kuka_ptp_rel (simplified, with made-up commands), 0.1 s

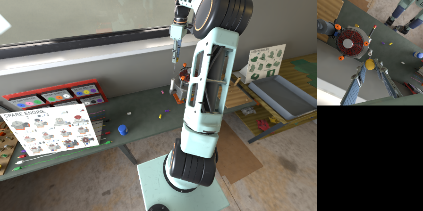R joints 33 37 23 63 -14 83 -57, 579 -206 1162, 0 0 -100, -69 72 0, 31. Torso joints 410. Base. Camera -10 110 1538, 57 -20 -79, -33 -94 0

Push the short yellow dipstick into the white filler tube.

PTP_REL {A1 0.06, A2 0.28, A3 -0.15, A4 1.27, A5 -0.09, A6 -1.53, A7 0.14}
GRIP(0.0)
